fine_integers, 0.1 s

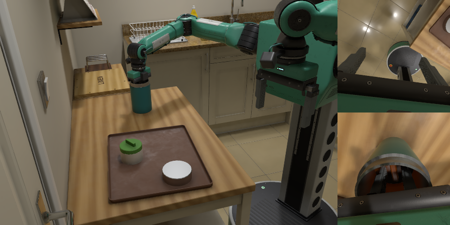R 491 -559 93, 0 -1 -100, -97 -23 1, 29. L 587 283 347, 0 0 -100, 0 -100 0, 110. Base. Camera 1133 643 661, -49 -74 -45, -82 57 -4
49099,-55932,9252,24525,-19454,66,2852,58668,28342,34662,-31413,-18,32,11000,0,0,0

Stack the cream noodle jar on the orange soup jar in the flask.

49110,-55920,9841,24526,-19455,64,2852,58671,28340,34665,-31420,-17,37,11000,3,11,3
